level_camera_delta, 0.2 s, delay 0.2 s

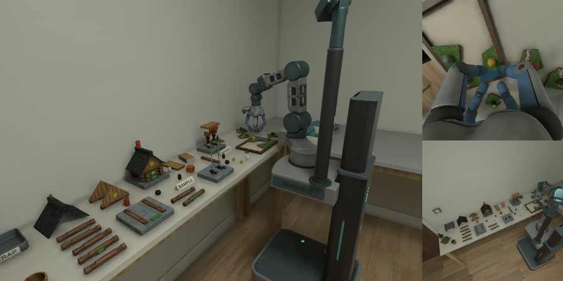R 267 477 1518, 0 100 2, 25 -2 97, 35, tips 0 -27 157, 27 0 158, 0 27 157, -27 0 157. Base. Camera 562, -1 34 94, 100 4 0

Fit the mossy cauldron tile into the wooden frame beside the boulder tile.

R580481552508537504499t500500500i500500500m500500500r500500500 B500500500
